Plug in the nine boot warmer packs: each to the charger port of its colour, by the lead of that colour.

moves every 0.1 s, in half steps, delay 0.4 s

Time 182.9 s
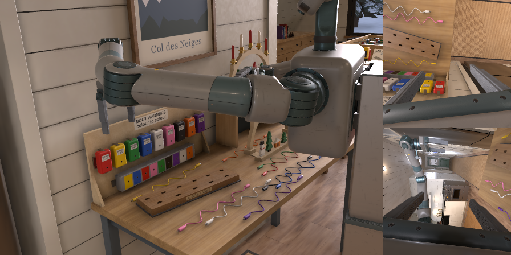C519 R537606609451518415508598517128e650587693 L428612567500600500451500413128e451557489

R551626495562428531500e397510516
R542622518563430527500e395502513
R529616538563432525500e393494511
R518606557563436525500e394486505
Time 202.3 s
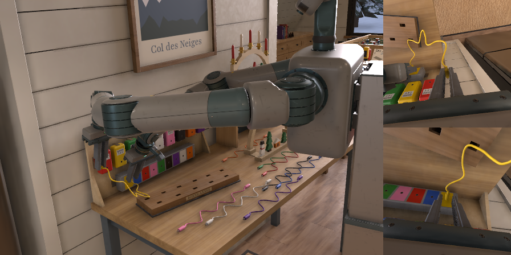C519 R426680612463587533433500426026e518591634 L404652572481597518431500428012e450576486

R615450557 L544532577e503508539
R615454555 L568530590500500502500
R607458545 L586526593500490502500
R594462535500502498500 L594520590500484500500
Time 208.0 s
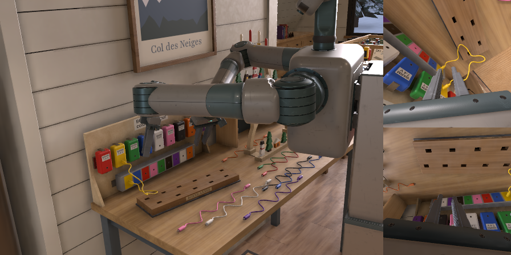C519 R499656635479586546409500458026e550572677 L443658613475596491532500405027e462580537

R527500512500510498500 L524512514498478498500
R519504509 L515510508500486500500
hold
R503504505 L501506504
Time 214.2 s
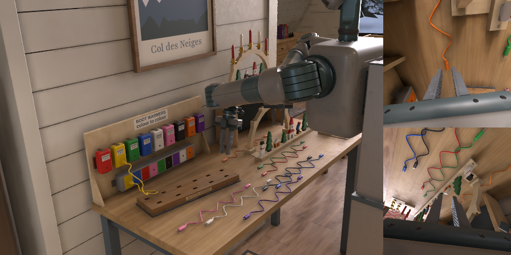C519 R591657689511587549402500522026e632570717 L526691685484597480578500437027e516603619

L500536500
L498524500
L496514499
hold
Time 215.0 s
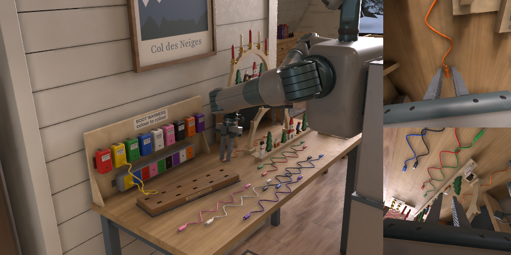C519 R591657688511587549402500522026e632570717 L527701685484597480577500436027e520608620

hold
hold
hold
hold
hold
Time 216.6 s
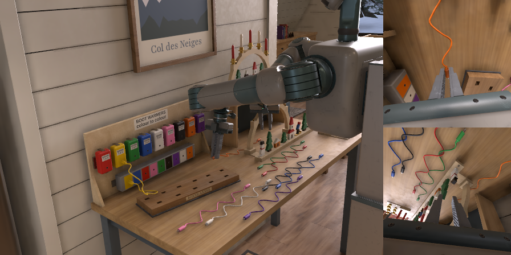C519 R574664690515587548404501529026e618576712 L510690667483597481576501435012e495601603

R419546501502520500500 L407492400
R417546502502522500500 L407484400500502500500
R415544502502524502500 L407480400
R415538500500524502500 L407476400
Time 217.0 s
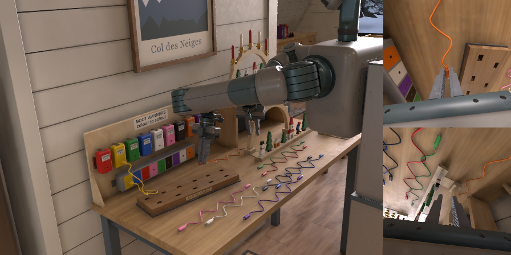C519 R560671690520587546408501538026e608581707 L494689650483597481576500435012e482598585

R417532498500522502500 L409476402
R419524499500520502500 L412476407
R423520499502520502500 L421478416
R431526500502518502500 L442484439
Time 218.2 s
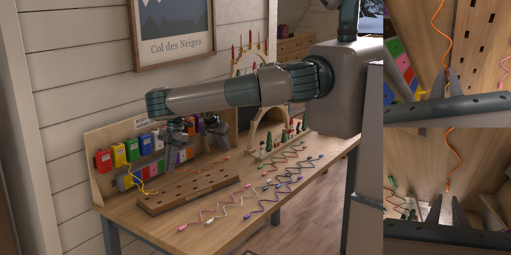C519 R528688690534587537425501566026e581598682 L463680616483597481575500434012e467589549

R499542494
R499556492
R499556496
R499548496
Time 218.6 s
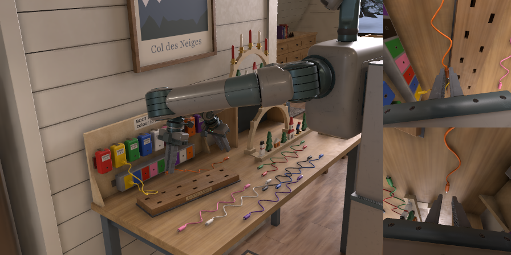C519 R528688690533587538425500566026e581599681 L463680616483597481575500434012e467589549

R496538497
hold
R498512500
hold
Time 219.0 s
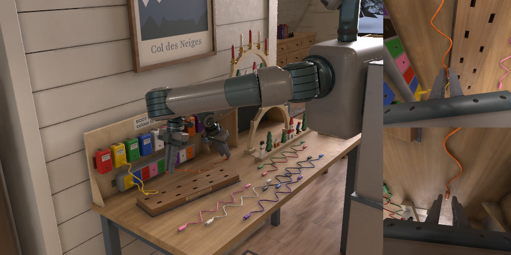C519 R529697689533587537425500566026e581604678 L463680616483597481575500434012e467589549

hold
R498504502500500500474
hold
hold
hold
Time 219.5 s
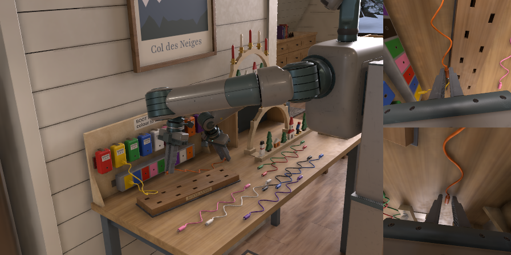C519 R529700689533587538425500566026e580606677 L463680616483597481575500434012e467589549

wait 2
R498490500500498500500 L493490505500508500500
R498474500500494500500 L490474511500516500500
R496452499500482500500 L487454518500528500500
R494442497500472500500 L487440522500534500500
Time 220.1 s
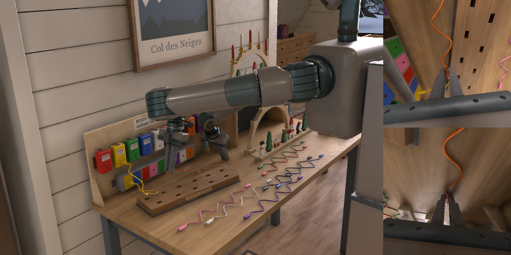C519 R528700689533587538425500566011e580606677 L463680616483597481575500434012e467589549

R491438495500462500500 L484434526500538500500
R487440490500458500500 L484436528500540500500
R482446487500456498500 L484438530498540500500
R474452484500454498500 L483440532498542500500
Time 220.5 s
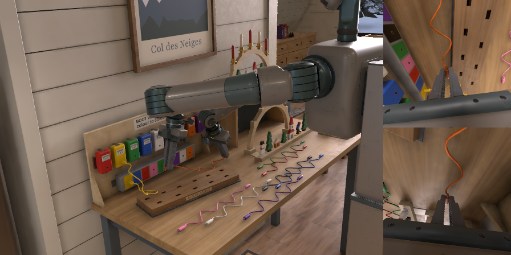C519 R528693689529587541419500559011e582600681 L462674619480597483565500424012e466585549

R468458481500454498500 L485440534500542500500
R463462477500454500500 L485442538500542500500
R461464476500454500500 L488444541500544500500
R459468474500454500500 L488444543500544500500
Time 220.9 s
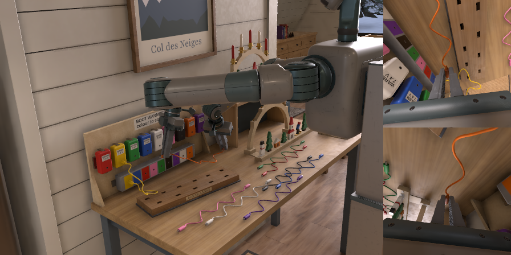C519 R526683687518587547407500536011e584592686 L459662624477596488546500411012e466579550

R455472473500454500500 L490448545500544500500
R455476473500454500500 L490450545500544500500
R455478473500454500500 L494458544500544498500
R455482473500454500500 L496462542500544498500
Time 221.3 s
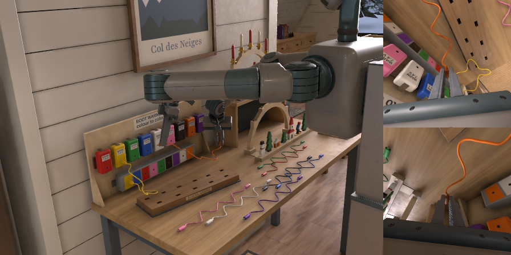C519 R519676684504586550400500509011e583585687 L457652631474596494521500402012e466574551

R458488472500454500500 L501468538502544500500e504472515
R458494472500452500500 L503476535502544500500
R459504478500452500500 L508486527502544500500
R460514484500452500500 L513498520500544500500
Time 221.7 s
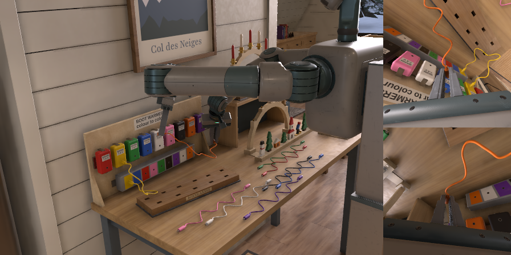C519 R512672679490586549402500482011e583580687 L456643638474597501495499400012e466570553

R456528494500454500500 L521510511500542500500
R455540504500454500500 L528522504500542500500
R455554516500456500500 L535534497500540498500
R456564526500460500500 L540542491500540498500
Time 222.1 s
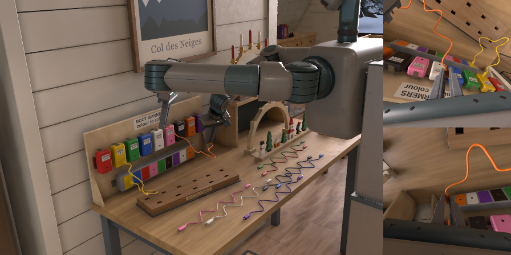C519 R505671675477586545411500455011e583579688 L458640644475597508469500405012e467567554

R458564528500470500500 L540546489500536498500
R462560529500478502500 L536544489500530500500
R468548524 L528536488500522500500
R477538519500494502500 L521528491500516498500
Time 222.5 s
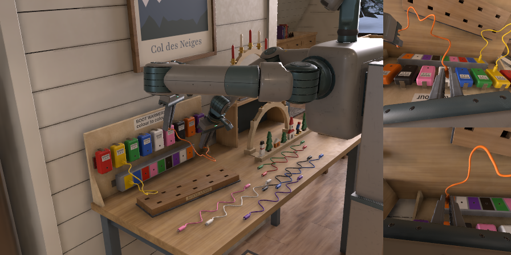C519 R498679677467586538426500433011e584583689 L464644644478597514447500415012e466570551

R486524510500498500500 L511516495
hold
hold
L498504498
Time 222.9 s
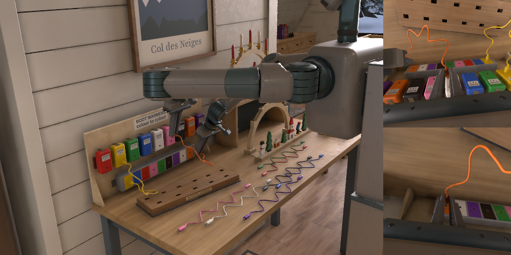C519 R492688681462586534433500426011e584589688 L469650642480597517434500425012e466573548

hold
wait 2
R491502505
R483500508
R478500511
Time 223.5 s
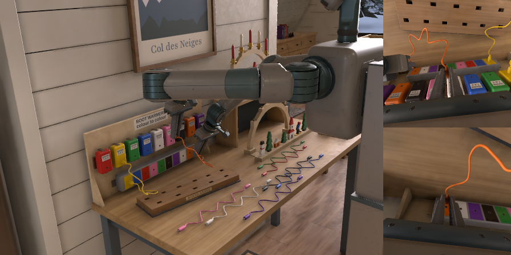C519 R492689682462586534433500426011e584590687 L470651642481597518433501426012e465573548

R478502513
R480502515
R477502519
R475502523
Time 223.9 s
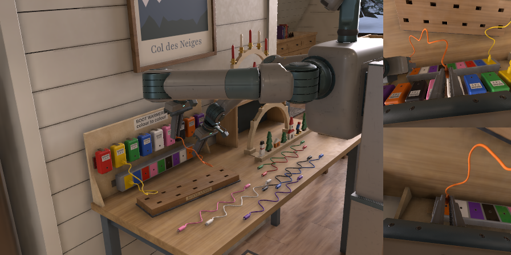C519 R490689683463586534433500426011e583590686 L470651642481597518433501426012e465573548

R470502524
R472502524
R477502519 L493506503498500500500
R489502509
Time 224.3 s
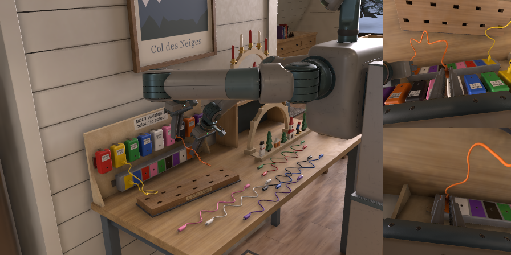C519 R488689685464587533433500426011e582591685 L471651642481597518433501426012e466573548

R498502502
R498502500 L494506501500500500500
hold
hold
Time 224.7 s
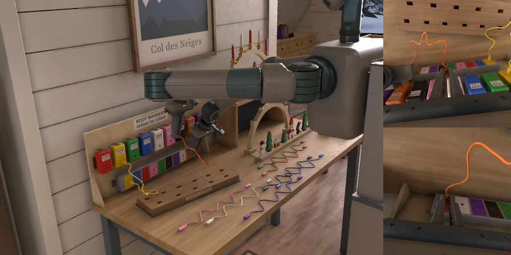C519 R487689686464588533433500426011e582592684 L471650642481597517433500426012e466573548

R496502499 L500502500
hold
hold
R496502499500498500515
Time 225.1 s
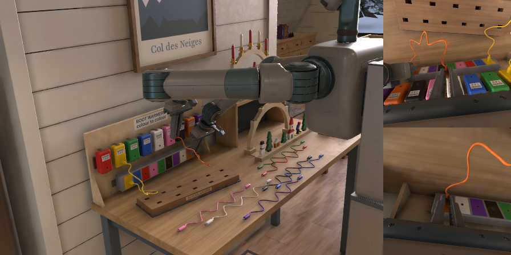C519 R487689686463587534433500426011e582591685 L470651642481597517433500426012e465573548

hold
hold
R498502500
R503492496 L501506504
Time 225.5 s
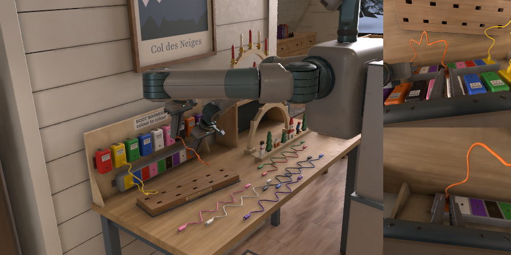C519 R487689686463587534433500426011e582591685 L470651642481597517433500426012e465573548

R512472490 L510508518
R525446479 L521514535
R540422473 L533518553
R561414482 L543522569
R582420504500502500500 L555522581
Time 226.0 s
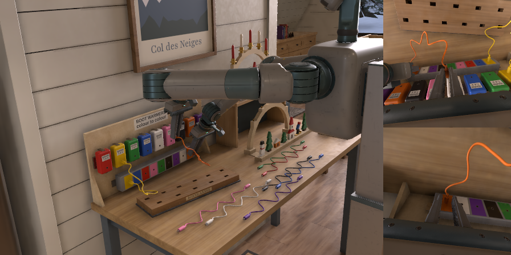C519 R487688685463587533433500425026e583590686 L470651642481597517433500426012e466573549

R601438530 L563522586
R610454552e597436574 L567522584
R614462565e609444574 L571520585
R616462567e616446569 L575520585
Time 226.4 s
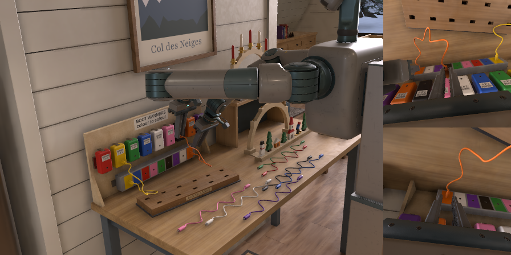C519 R495675682462586533433500425026e589578694 L476654652481597517433500426012e468576561

R612460564 L571520587502502500500
R605458559 L559524583
R594460552 L536528574502500500500
R579466541 L510532558
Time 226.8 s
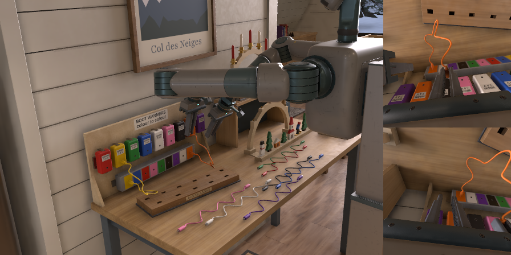C519 R514666691462586534433499426026e606569706 L488657667481597517433500426012e475578578

R562474531 L488532543
R543480522 L478528529
R526488514500500498500 L481520518
L489512509
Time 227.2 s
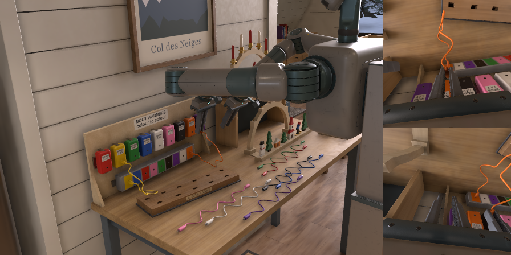C519 R532658701462586534433499426026e624562714 L498661681481597517433500426012e482581591

R504500503
hold
hold
hold
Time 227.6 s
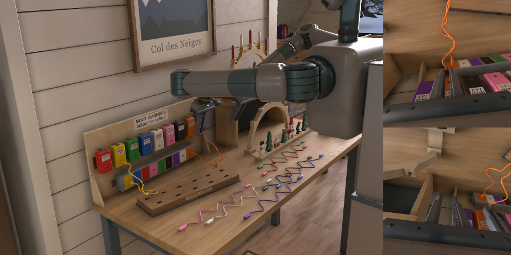C519 R540655704462586534433500426026e631559716 L495665686481597517433500426012e484584594

R498502500 L495502503
L493502509
L488502512
L486502514
L480502515
L477502519
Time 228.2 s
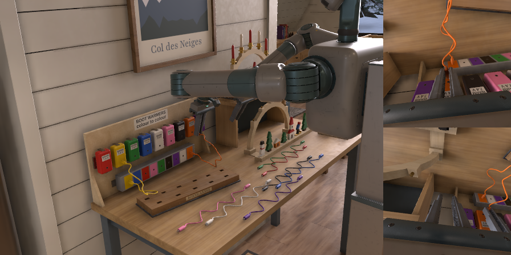C519 R540654705463586534433500426026e631559716 L495665686481597517433500426012e484584594

L475502521
L470504524
hold
hold
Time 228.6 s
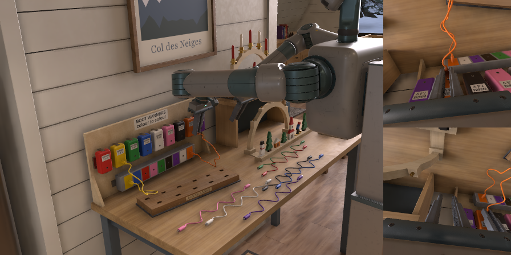C519 R540654705463586534433500426026e631559716 L493665689481597517433500426012e486584596

L489504509
L498504500
hold
L498504498
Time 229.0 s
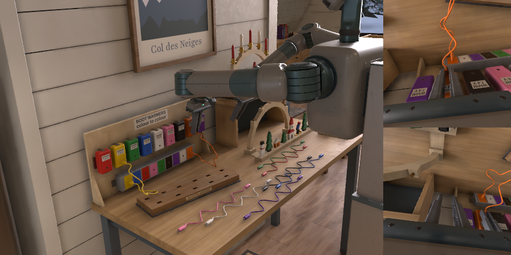C519 R541654704462586534433500426026e631559716 L491665690482597516433500426012e487585598

hold
L498504500
hold
hold
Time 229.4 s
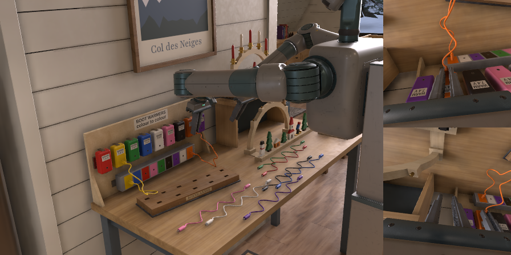C519 R540655705463586534433500426026e631559716 L491665690481597517433500426012e486584597

L498504500500500500515
hold
hold
hold
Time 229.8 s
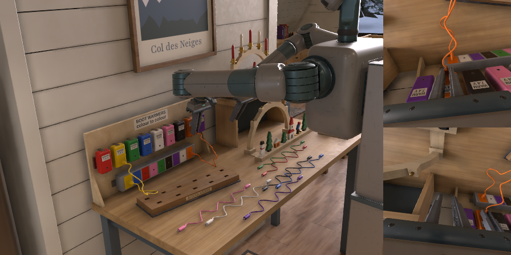C519 R540654705463586534433500426026e631559716 L491665690481597517433500426012e486584596

R503504494 L501492496
R510508485500502498500 L503472492
R524512471498506498500 L513456480502494500500
R537518453498512498500e506506503 L524450459502488500500
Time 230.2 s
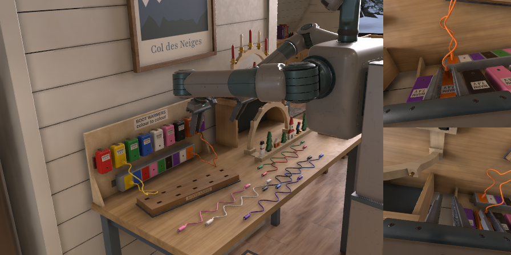C519 R540654705463586534433500426026e631559716 L491665690481597517433500426027e486584596

R547520442498516498500e500510502 L536468434502484500500e476464472
R551522437498518498500e494514499 L542496415502482502500
R549522438498520498500e490518499 L546520403502480502500
R547524440496520497500e490522499 L546528402500480502500
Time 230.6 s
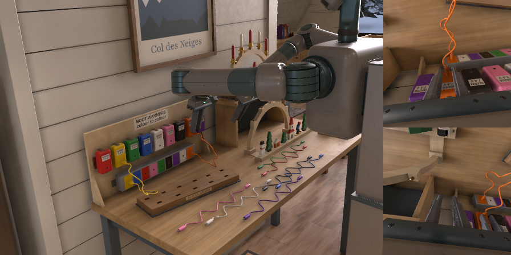C519 R544656701464587534431500428026e631560716 L494659687480596518435500424027e484580594

R542522447498518498500e488518498 L541526411500482500500
R537518455498514498500 L535522424500484500500
R529516464498512498500 L525518439500488500500
R520512473498508498500 L519514454500492500500
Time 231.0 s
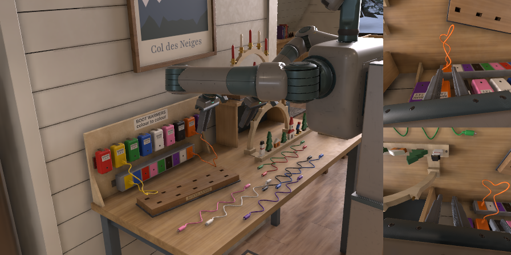C519 R553659690469588537423500436026e628564715 L502659672476596517444501417027e479578586

R510508483498506498500 L510512469498494500500
R503506490 L504508484
hold
hold
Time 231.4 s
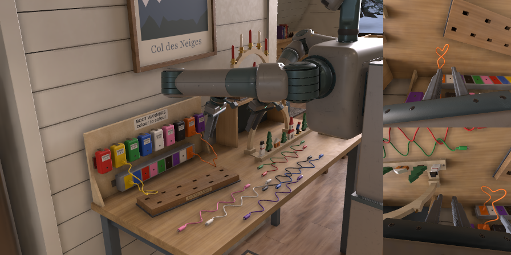C519 R559662683473588538418500442026e625567715 L507661660474595515451501413027e476580581

L498504502500500500500
hold
hold
R498502500 L498502500
R498494502e514488504 L498494500e503490507
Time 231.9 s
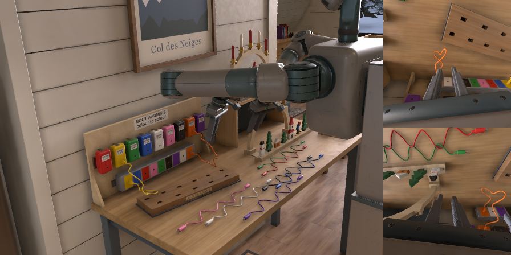C519 R559662682474589538418500443026e624567714 L508662659474596514452500412027e476580581

R498480502e514474504 L498480500e503476507
R498462500e514458504 L496464499e503460507
R498450500e514446504 L496450499e503448507
R498446500e514444504 L498446500e503444507
R498446500e512442504 L498446500e505442509
R496448499e512442504 L498448500e505442509
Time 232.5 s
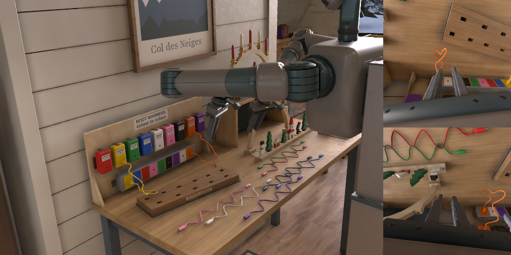C519 R559660682474589538418500443026e625564715 L508660659474596514452500412027e476577581

R496450499e512444504 L496452499e505444509
R496452499e512446504 L496454499e505446509
R496454499e512446504 L496456499e505446509
R498456500e512450504 L498458500e505450509
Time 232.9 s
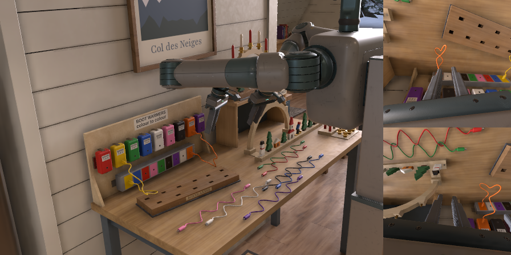C519 R560650682474589538418500443026e625554715 L508650659474595515452500412027e476568581

R498458500e512452504 L498460500e505450509
R498466500e512456504 L498466500e507456509
R496480501 L498480500e505470509
Le505486509
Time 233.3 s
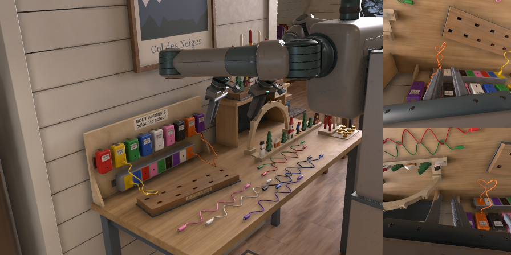C519 R559641682474589538418500443026e625546714 L508641659474595514452500412027e476559581

L496502501
hold
R498502500
hold
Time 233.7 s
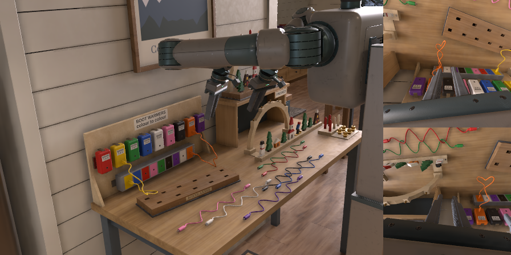C519 R560635682474589538418500443026e624540714 L508636658474596514452500412027e476554581

hold
R511512495500506500500 L505512480502494500500
R525524491498514500500 L512526459502486502500
R543540482496524497500 L522544432501476504500
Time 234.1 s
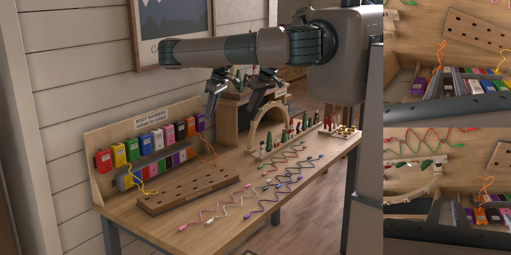C519 R559635682474589538418500443026e624540714 L508636659474596514452500412027e476554581

R554550475494530497500 L528554413501470506500
R564558465494534497500 L533562398501464506500
R566562459494538497500 L534564390501460506500
R564564448492540497500 L535566384501458506500
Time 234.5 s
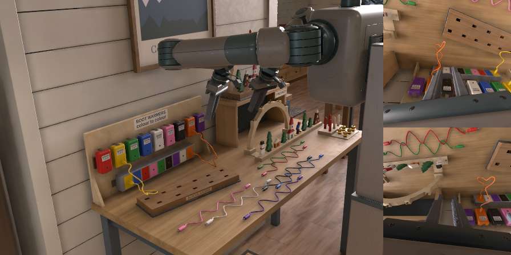C519 R562638681476589539415500447026e624544715 L510638655473595514456500410027e476557579

R560562444492542497500e490572488 L535566382501458506500
R555560441492540497500e488570486 L535564382501458506500
R551556441494540497500 L535562380499458506500
R549554440494540499500 L535562380499460506500e518556499
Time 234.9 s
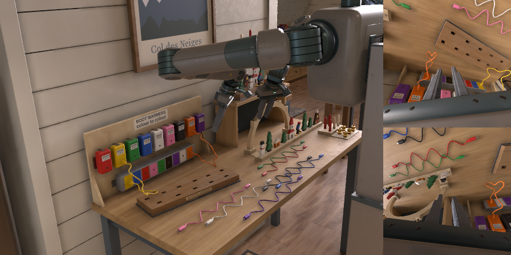C519 R574647676485590540406500466026e623556714 L516647637467594508477500403027e476566576

R545552440494538499500 L535560380499462506500e518542504
R543552437494538499500 L535560380499462506500e519534511
R541552435494538499500 L533558377497462506500e519540507
R540552429494538501500 L532554375497464506500e518554490
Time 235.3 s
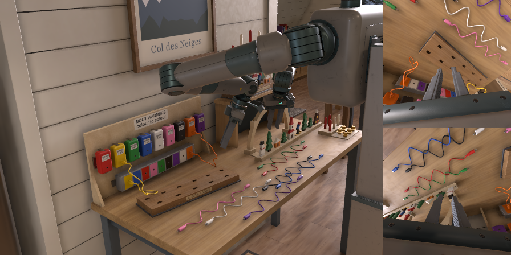C519 R584657665496592538401500490026e619569710 L522658617462593500501501400027e477579572

R539552425494538501500 L530552373497464504500e517566468
R537554420494538501500 L526550370497462504500
R536556418494538501500 L522550370497460504500
R534560418494542501500e508578459 L520550374495460505500
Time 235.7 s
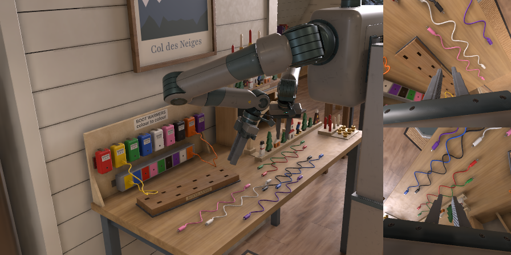C519 R592665655504594535401500513026e618583705 L529668596459591491523501403027e480586571

R529560423493544503500e499558464 L516550385495458505500
R523558439493544503500e506544473 L513548409495458505500
R517556454493540503500e521540483 L508548432495460505500
R510552471493534503500 L506544458495466503500
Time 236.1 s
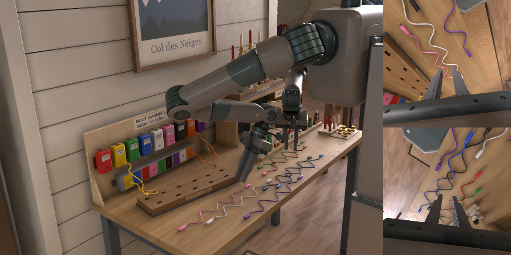C519 R599674641511595530406500535026e618598697 L534676574460590481545501411027e482598559

R504548482495528503500 L501542476495472503500
R501542492498520502500 L500538488498480502500
R499536496498514502500 L499536494498488502500
R498524498 L498526498500494500500
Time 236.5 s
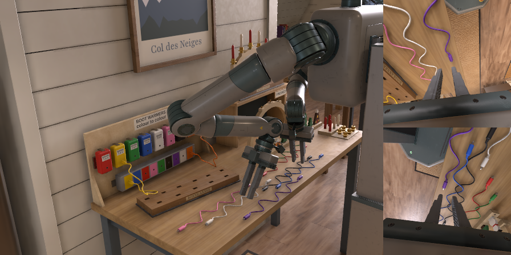C519 R603684631516596523418500558026e619606693 L536684558463588469565500424027e484605550

hold
hold
hold
R496518499 L496518499
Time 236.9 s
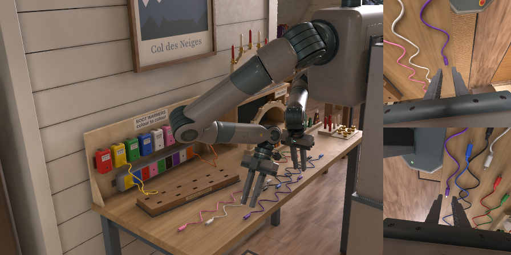C519 R604691629518596520426500567026e623610692 L537690556466586463573500432027e485608548

R496534499 L494534499
R496546497 L494546499
R496546497 L496546499
R496538499 L496540499
